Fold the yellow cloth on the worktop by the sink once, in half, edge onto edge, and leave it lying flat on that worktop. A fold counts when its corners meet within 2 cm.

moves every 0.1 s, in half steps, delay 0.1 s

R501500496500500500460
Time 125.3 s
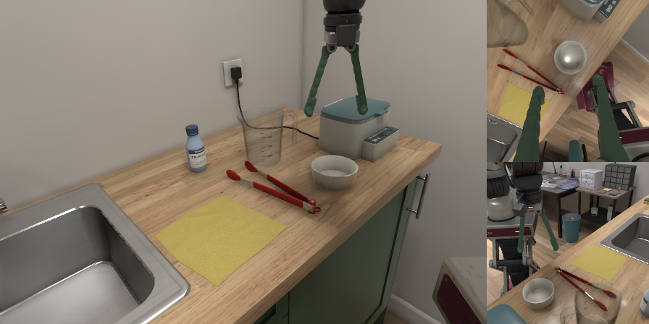C528 R547563407500600499600500493096e576452333

R481506479500496500460
R450520450500492500460
R430528430500490500460
R426532428503488500500
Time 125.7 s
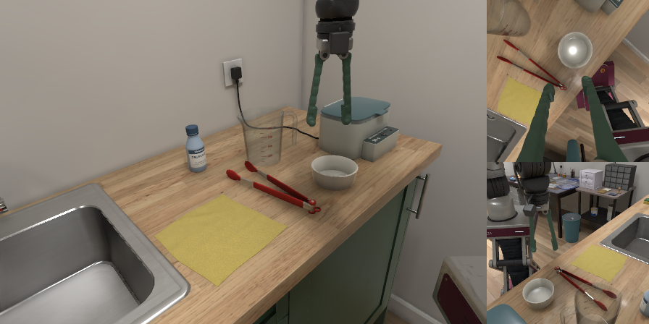C528 R540566400500600499600500497048e574452331

R428534429502488501500
R429534427500488500500
R428532429500488500500
R428534429500488500500
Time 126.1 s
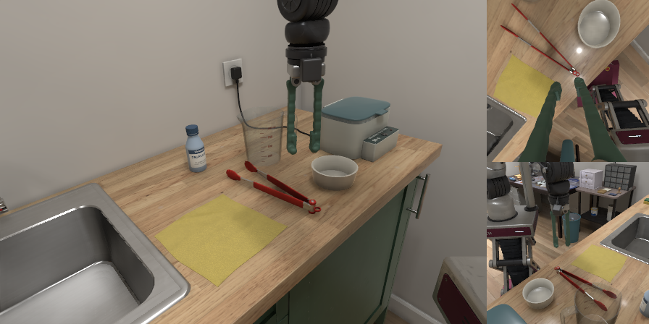C528 R524573385500600500600500507027e566452327

R429536427500488500500
R430536430500488500500
R431536431499488502500
R430540430499488502500
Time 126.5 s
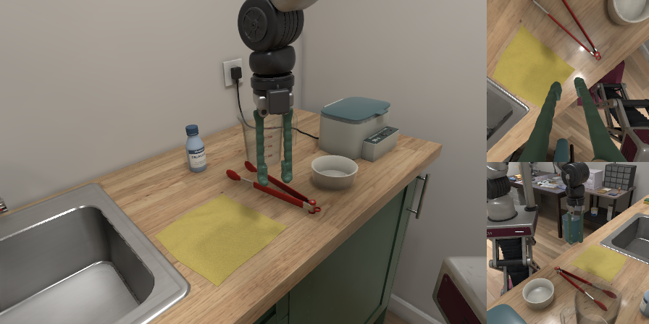C528 R509581371501600500599499516027e557455323

R433542432502488501500
R431544431502488501500
R433548432500488500500
R437552437500488500500
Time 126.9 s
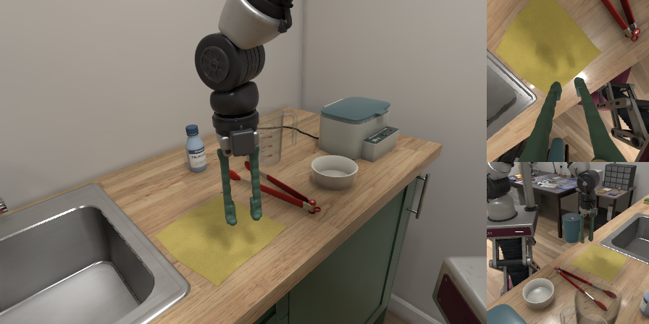C528 R494591356500600500597500525027e545461320

R446558444499490502500
R458564455500490503500
R474550471502492501500
R488524486
